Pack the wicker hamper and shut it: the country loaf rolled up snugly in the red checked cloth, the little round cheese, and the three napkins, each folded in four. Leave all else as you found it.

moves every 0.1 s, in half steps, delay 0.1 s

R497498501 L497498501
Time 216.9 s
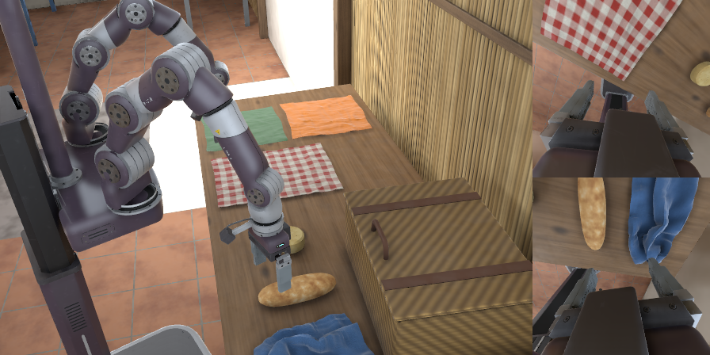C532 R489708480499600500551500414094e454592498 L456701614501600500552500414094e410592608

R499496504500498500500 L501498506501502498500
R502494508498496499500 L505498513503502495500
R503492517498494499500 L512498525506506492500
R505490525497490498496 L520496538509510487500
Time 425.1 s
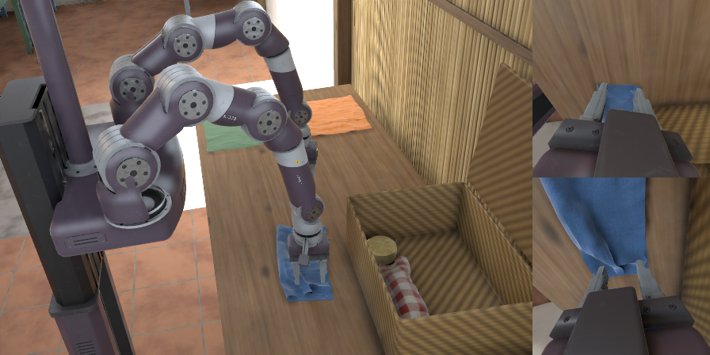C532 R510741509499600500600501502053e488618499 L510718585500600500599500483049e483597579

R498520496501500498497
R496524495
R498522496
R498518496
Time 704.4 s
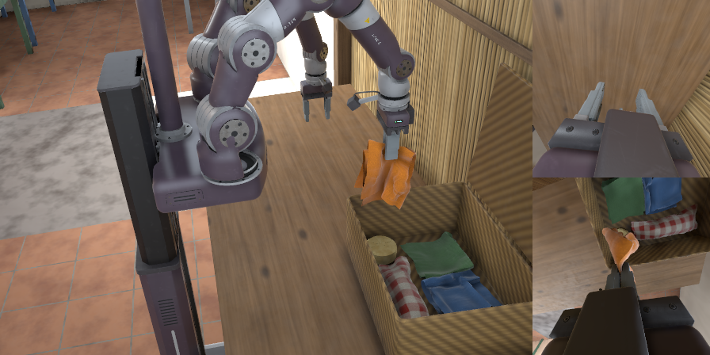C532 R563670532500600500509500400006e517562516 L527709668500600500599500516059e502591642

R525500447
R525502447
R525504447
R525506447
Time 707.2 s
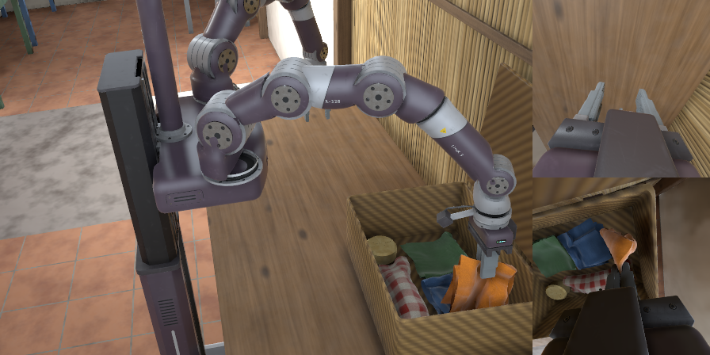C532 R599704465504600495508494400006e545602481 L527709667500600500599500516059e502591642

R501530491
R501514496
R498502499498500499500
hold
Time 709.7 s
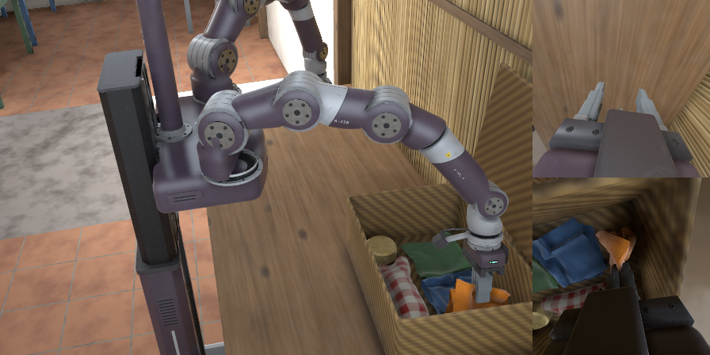C532 R599721467502598479508479403006e548616488 L527709667500600500599500516059e502591642

R497518522488500499500
R497518522491500499500
R497516522491500499500
R495516521491500499500
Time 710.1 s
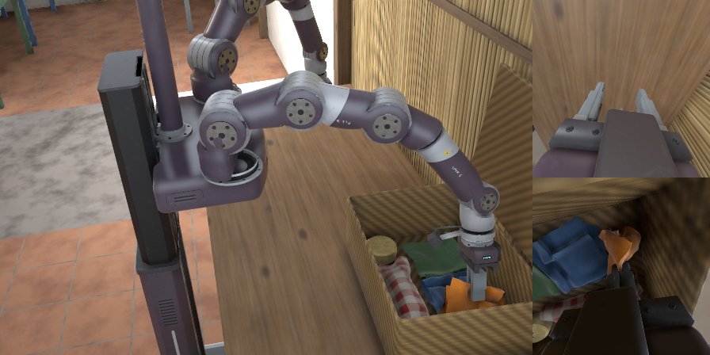C532 R599725473502596471508471405006e549621495 L527709667500600500599500516059e502591642

R495516521491500499500
R497516522491500499500
R497516522491500499500
R494516523490500500500
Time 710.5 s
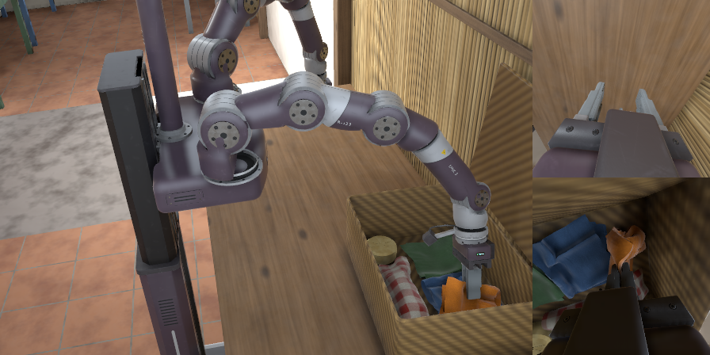C532 R599729478503593464507464407006e549625500 L527709668500600500599500516059e502591642

R496516524491500499500
R496516524491500499500
R498514523491500499500
R497516522491500499500
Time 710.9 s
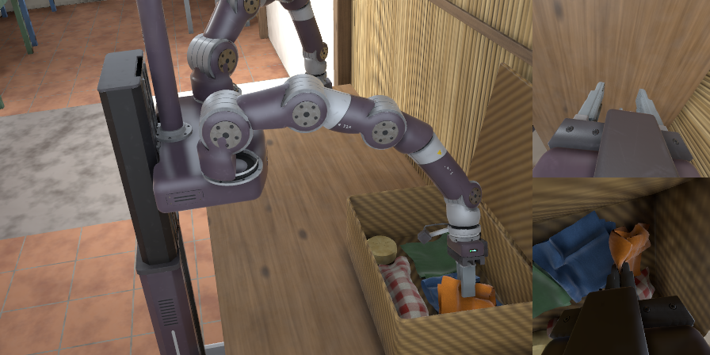C532 R598733483503591459507458409006e549629504 L527709668500600500599500516059e502591642

R496514524491498499500
R496512524491500499500
R496510524493500500500
R496508524493500500500
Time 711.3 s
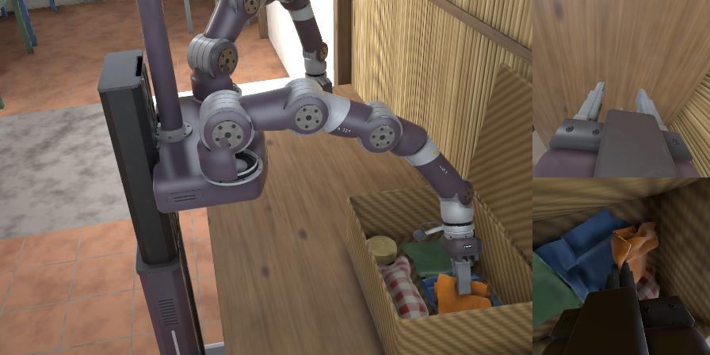C532 R598736489504587452507452413006e547636511 L527709668500600500599500516059e502591642

R496506519
R497504515497500498500
R497502508498500499500
hold
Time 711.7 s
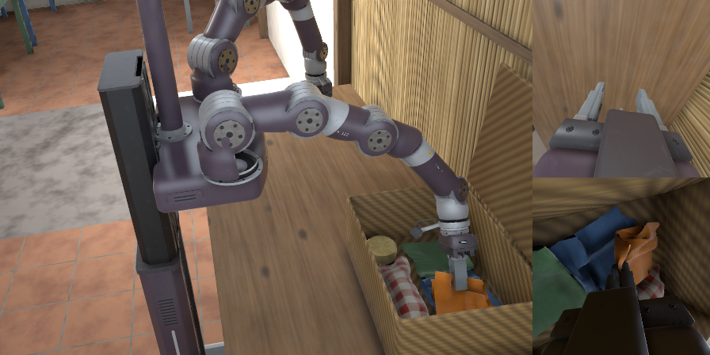C532 R597738493505586449506448415006e546639514 L527709668500600500599500516059e502591642

hold
hold
hold
R498496499500500500510
hold
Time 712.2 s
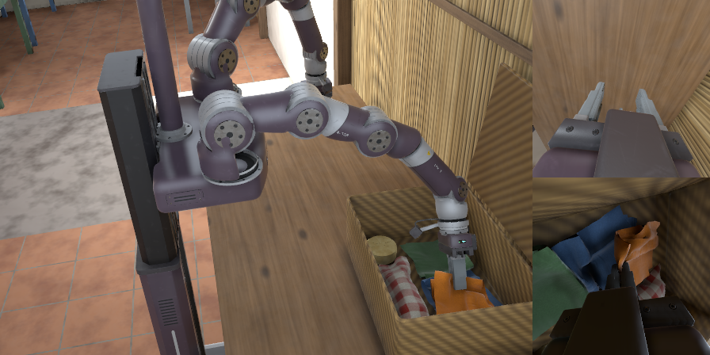C532 R597738493504586449507449415014e546639514 L527709668500600500599500516059e502591642

R498496499502500501512
hold
R497496501503500499503
R496494502
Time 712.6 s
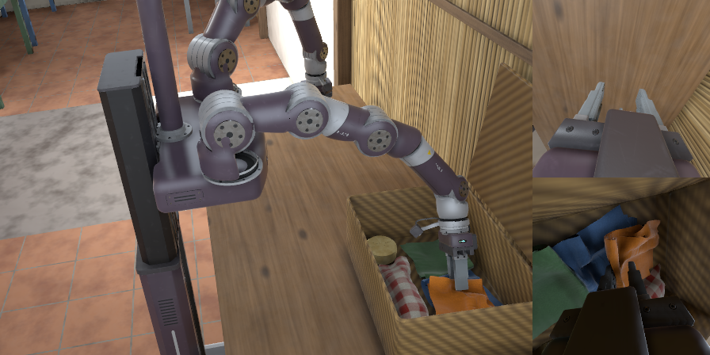C532 R597738493504586450507450414029e546638514 L527709668500600500599500516059e502591642

R498494503
R496496509503500499500
R496494517
R496494524504500501500
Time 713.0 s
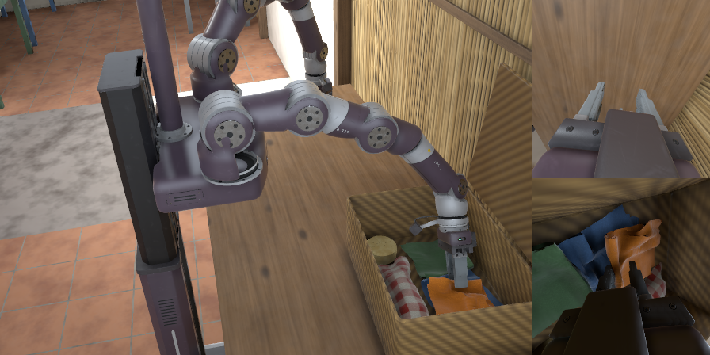C532 R597737496504587451507451413029e546637515 L527709668500600500599500516059e502591642

R495494525504500501503
R496490524504500501500
R497488522507500500500
R497486515509500501500
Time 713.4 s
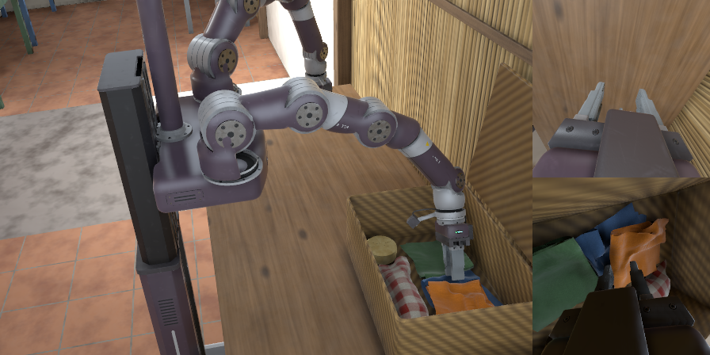C532 R597735501504589454507454411032e546634517 L527709668500600500599500516059e502591642

R495480507512500501512
R494464498517500500500
R488450492523500502510
R487444486525500503500 L497496498
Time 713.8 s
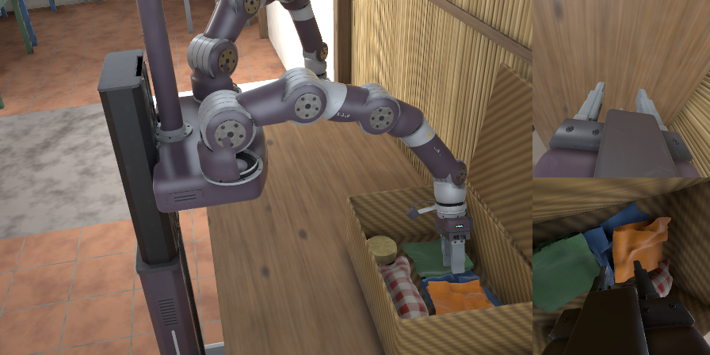C532 R596730502504593463507463407054e547627516 L527709668500600500599500516059e502591642

R487448484523500502510
R484452477520500502500
R483454469519500504509
R480456462519500504500
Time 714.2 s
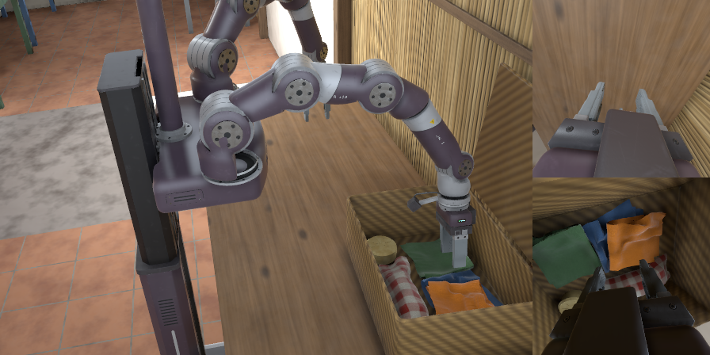C532 R593718497502598481508480402072e547608506 L527709668500600500599500516059e502591642

R481456458518500503509
R479458456518500503500
R479462456516500501506
R482468459513500502500
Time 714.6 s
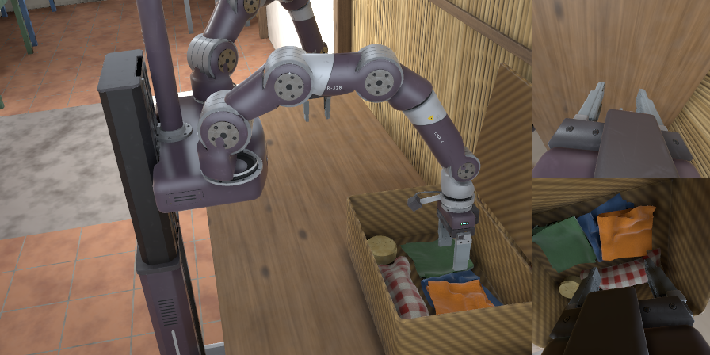C532 R589709489501600494508494401087e544597495 L527708668500600500599500516059e502591642

R485474465510500502500
R488480475507500500500
R493486483504500501500
R494492491
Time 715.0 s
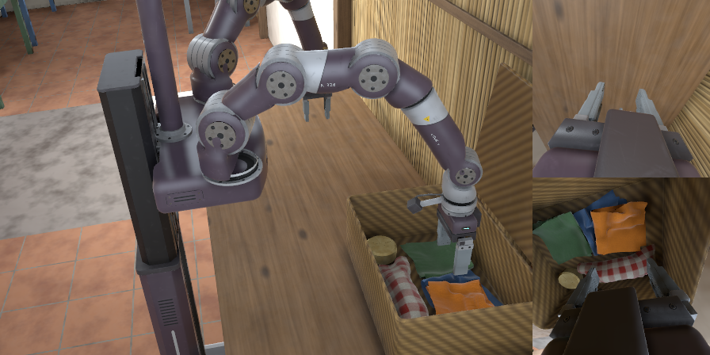C532 R587705483500600500509500400087e542594490 L527708667500600500599500516059e502591642

R498498496500500500503
hold
R497498501
hold
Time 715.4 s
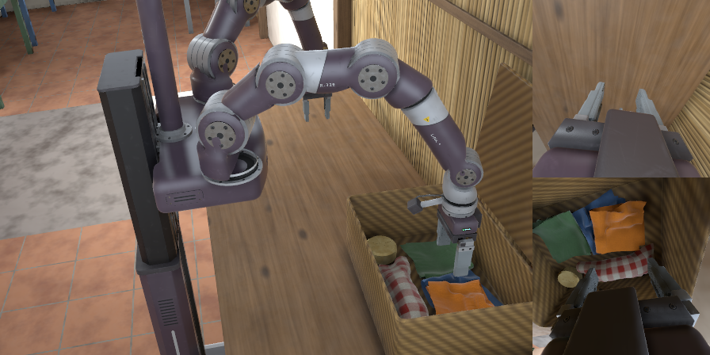C532 R587705483500600500509500400090e542593489 L527708667500600500599500516059e502591642

hold
hold
R497496498 L501498496502502501500
R496494499500498500497 L506496492503506499500
R494490501500494500500 L511492488504512498500
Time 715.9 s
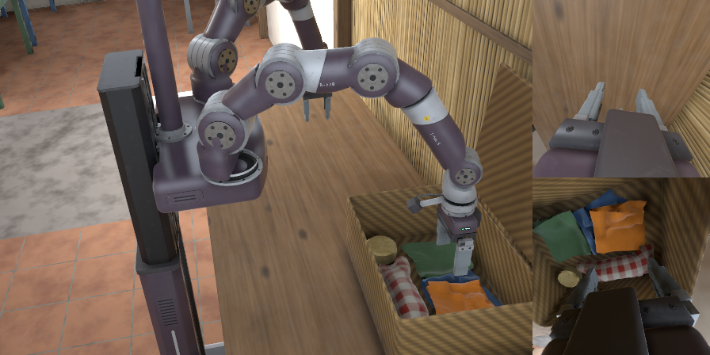C532 R586704483500600500509500400090e542593489 L527708667500600501599500514059e502591641

R492486502500492500500 L514488483505516496500
R489482502499490497500 L518488478508520496500
R487480501499488497497 L520488475508524496500
R487478501498486499500 L525484474508526496500
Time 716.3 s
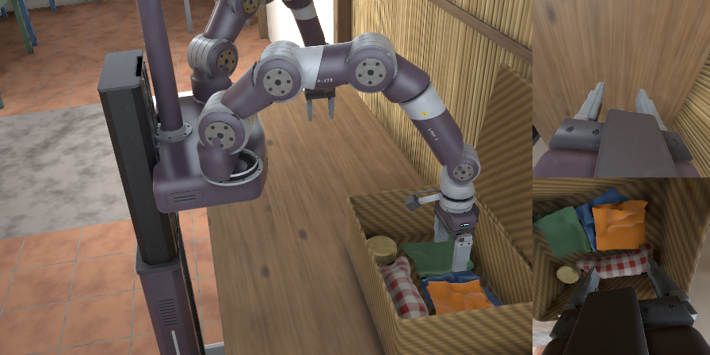C532 R585701483502600499515499401084e540589490 L531707663503600505600497501059e504588637

R488478504498486499500 L527484472508526496500
R488478504498488499500 L525486474508524496500
R488478504498488499500 L524488473508524496497
R489478502498488499500 L523486474506522495497
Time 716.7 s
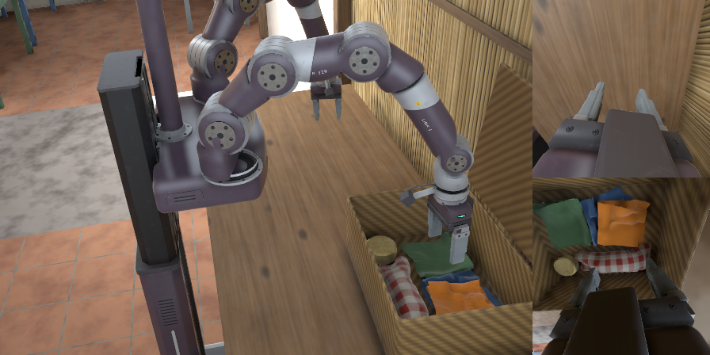C532 R583697484503600498525498403084e537584491 L537704658507599510598495482059e506585631

R489480502498488499496 L521486476505520493500
R488480504498488499500 L521486476506520492500
R488480504498488499500 L523488474506522492500
R489480502498488499500 L525486474506522492500
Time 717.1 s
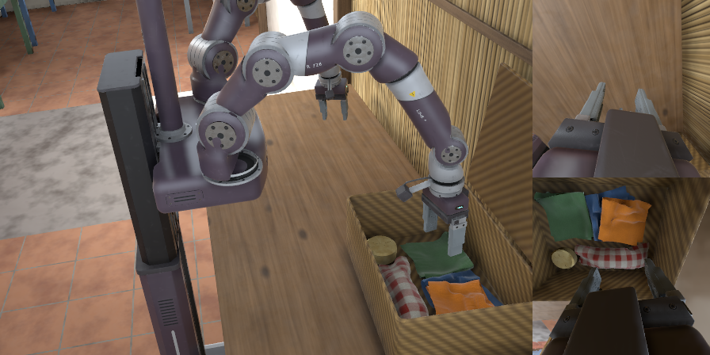C532 R580693485504600497534496406080e534580492 L542701652514598514594491466056e507583626

R489478502498488499497 L525486471506522492500
R488478504499488497500 L524486473506522492500
R488480504499488497500 L524486473504522491500
R488480504498488499500 L527486472504520491500
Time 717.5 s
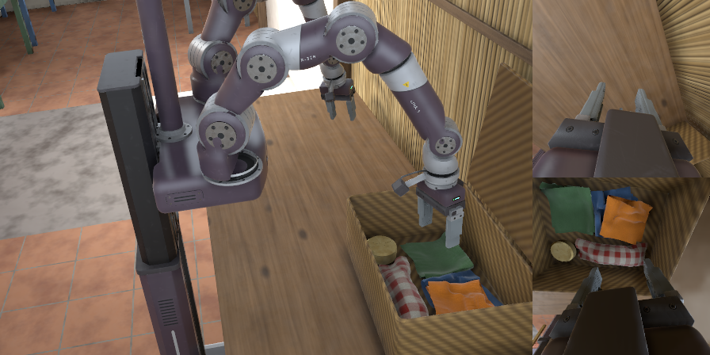C532 R579689485506600497541495409077e532577493 L547699647521597515587489453056e507581623

R488478504498486499496 L525486471504520491500
R488478504498486499500 L525486471504522491500
R489478502498488499500 L526486469502522490500
R488478504498488499500 L526486469502522490500
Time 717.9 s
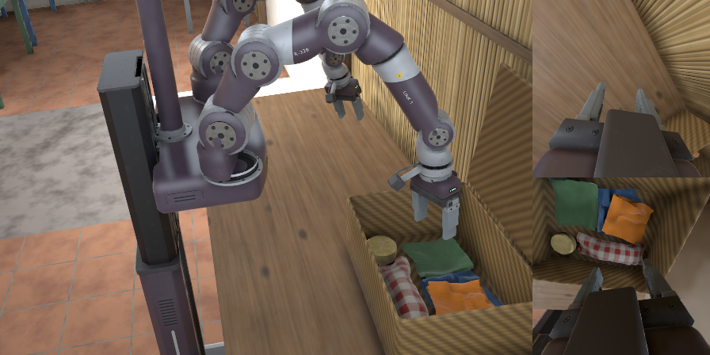C532 R576684486508600496551493414073e528572494 L554695641531594514576485437056e511578620

R488478504498488499497e492476502 L526486467502520490500e505496493
R486478503498486499500 L524486468502520490500
R486476503498486499500 L526484469501520488500
R488478504498486499500 L527484468501522488500
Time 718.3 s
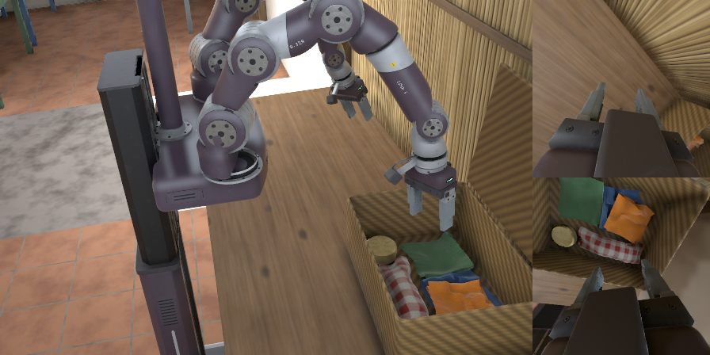C532 R574680487509600496558491419070e526568494 L560693635538592511566481427056e511576618

R488478504498488499496 L526486469501520488500
R488478504498488499500 L526486469501520488500
R487476505499486497500 L526484467501520488500
R487476505499486497500 L526484467499520487500
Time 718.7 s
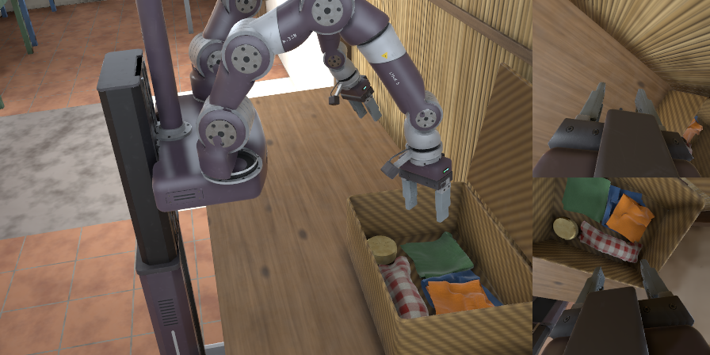C532 R572675488511599495567489426066e521563495 L567689628548588505550477417056e513575615

R488476504498486499497 L527484468499520487500
R488478504498486499500 L527484468499520487500
R488478504498486499500 L527482468500520486500
R487478505498486499500 L526482469499520487500
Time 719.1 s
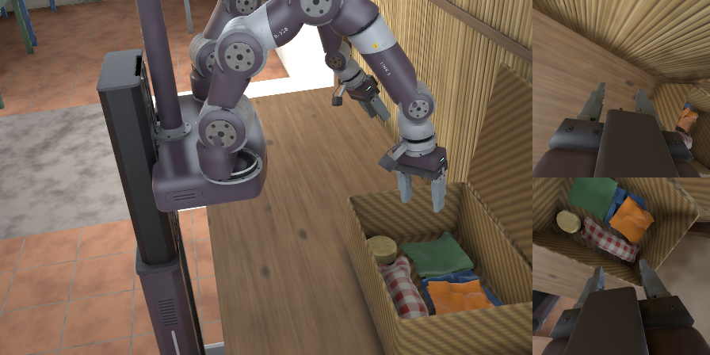C532 R570671488513599496573488433063e517560495 L572687621555583498537473411056e514575614

R487476505498486499496 L527482468499522487500
R488476504498488499500 L526484467499520487500
R486476503498488499500 L526484467497520486497
R488476504499486497500 L526484467497520486500
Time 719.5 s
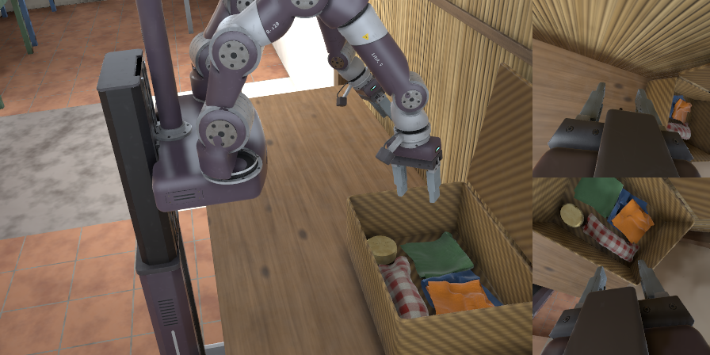C532 R567666489514599496580486441059e513557496 L579683614562578489521470407056e515575612

R487478505499486497496 L524482468497520486500
R487478505498486499500 L524482468497520486500
R488476504498486499500 L524482468499520487500
R488476504498486499500 L526484467499520487500
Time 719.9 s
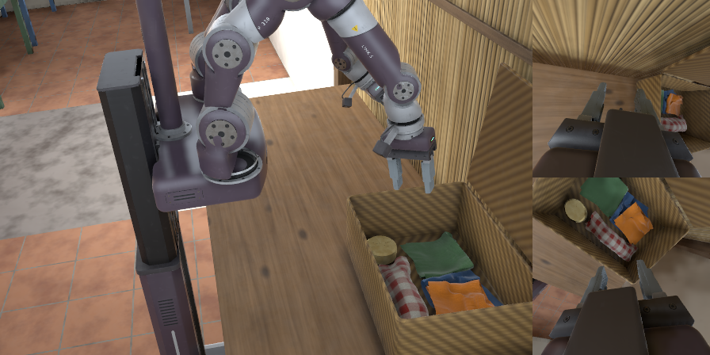C532 R565661490516599496585484450055e508553497 L585680607567571478503468405053e516577612

R488476504498486499497 L526482467497518486500
R485478504498486499500 L523482467497518486500
R485478504498488499500 L523482467497520486500
R488478504498488499500 L522482469497520486500
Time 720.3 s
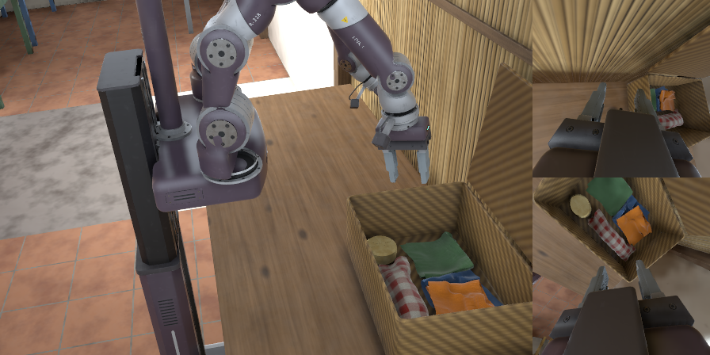C532 R563656491518598497590483459052e503551497 L591677600569565468487468406053e518579611

R488478504499486497496 L523484470497520486500
R488478504499486497500 L524484468497520486500
R488478504498488499500 L523484467499520487500
R487478505498488499500 L522482469499518487500
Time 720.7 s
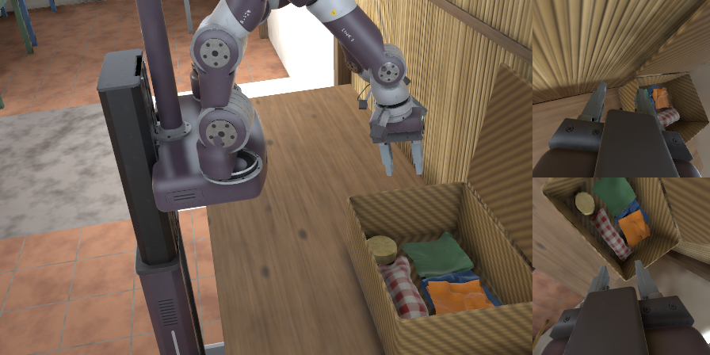C532 R560651492520598498593481470048e496548498 L597673592569556455467469411053e521582610

R488478504498488499497 L520482470497518486500
R488478504498488499500 L520482470499520484500
R489478505498486499500 L520484470500520486500
R487480505498486499500 L520484470499520487500
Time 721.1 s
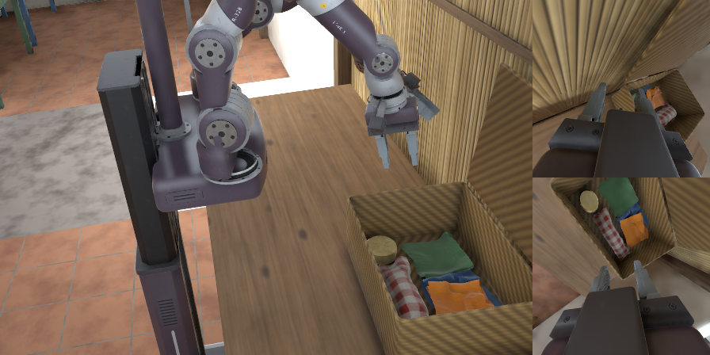C532 R558647493521598498595479479045e491546498 L602670586567549445452473417053e524586609

R488480504498488499497 L520484470497520486500
R488480504499490497500 L518484471500518486500
R489480505499488497500 L517484473500518486500
R488480504498488499500 L518484474501518484500
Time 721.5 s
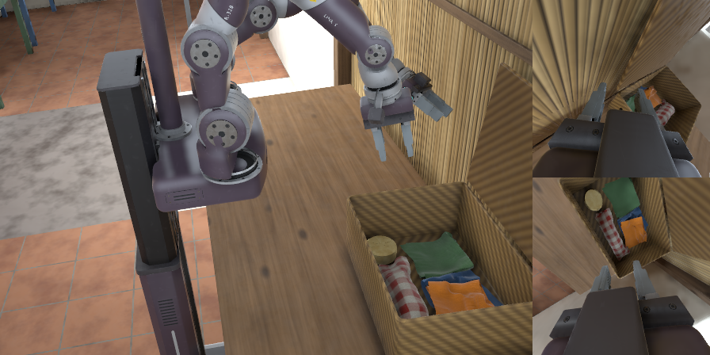C532 R556643494522598499597478487042e487545499 L606667580564543436439477424053e526589608

R488478504498488499497 L519486472501518484500
R488478504498488499500 L519484469501520484500
R488478504500488500500 L519482469503522482497
R488480504500488500500 L519484472503520482500
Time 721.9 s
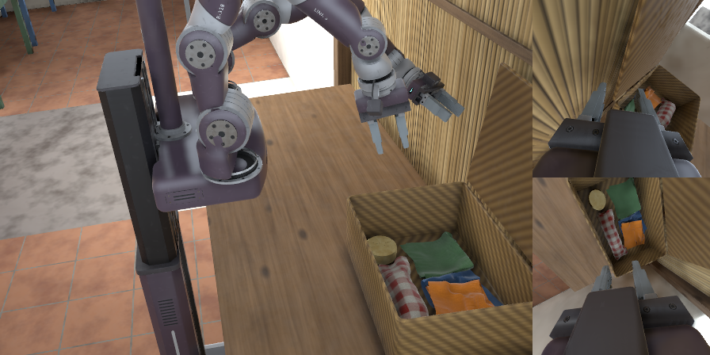C532 R554639495523597500597477496039e483544499 L611664574559537428427486433053e529594607

R488482504498488499497 L518484474503518482500
R489482505498490499500 L513486477503516485500
R491484503498492499500 L511488481502514487500
R493490503500494500500 L507492486501510491500
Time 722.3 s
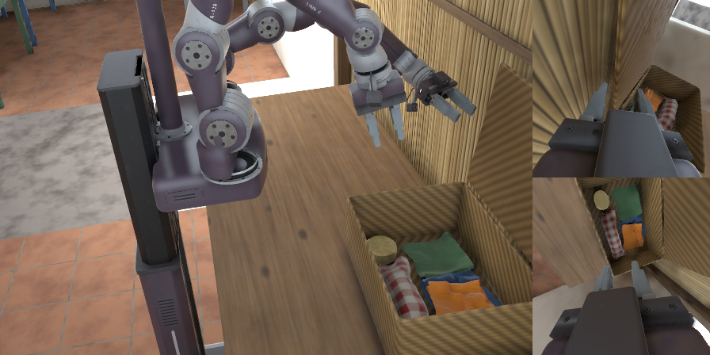C532 R552635496524597501597476505036e478543499 L615661568551532420416498446050e532601606

R494492501500496500500 L506494492500508493500
L502496497
hold
hold
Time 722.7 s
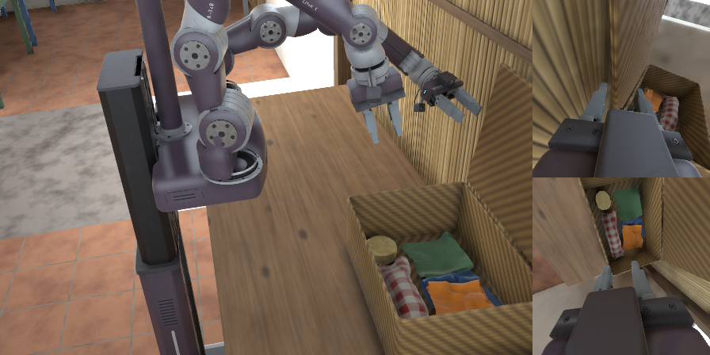C532 R551633496524597502597476508036e477543499 L617660566548530418413502450050e533603605

hold
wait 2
R496498502 L496496502
hold
hold
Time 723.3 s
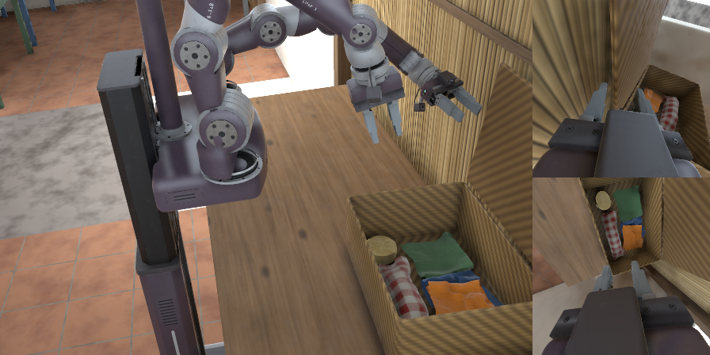C532 R551633496524597502597476507036e477543499 L617660566549530418414502450050e532603606

hold
L501500498
L506502495
L511506491
L515508489500500500497
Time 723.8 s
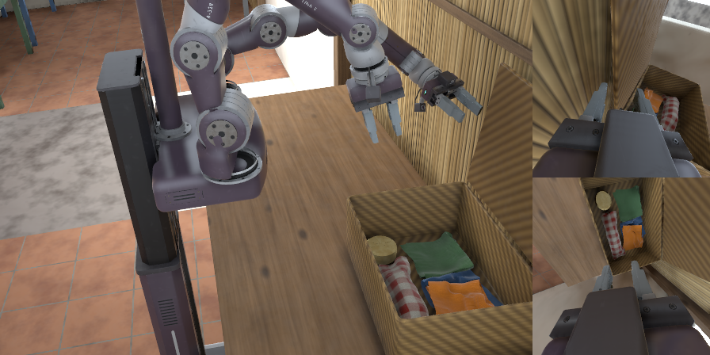C532 R551633496524597502597476507036e477543499 L618660566548530418414502450050e533604605

L516508487
L515508486
L513508485
L511508484
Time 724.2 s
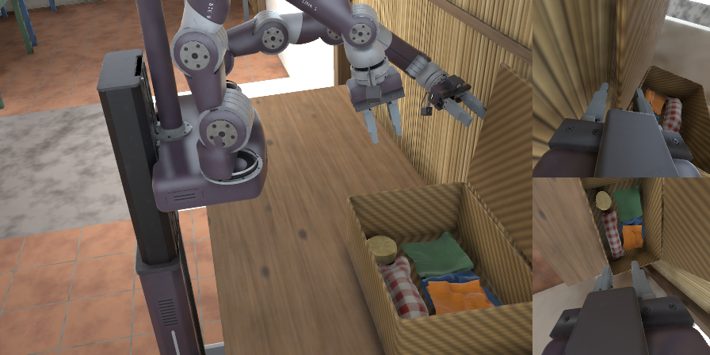C532 R551633496524597502597476507036e477543499 L621662563548530418413502450047e534610604

L513506482
L512506479500498500497
L512506476
L512506476
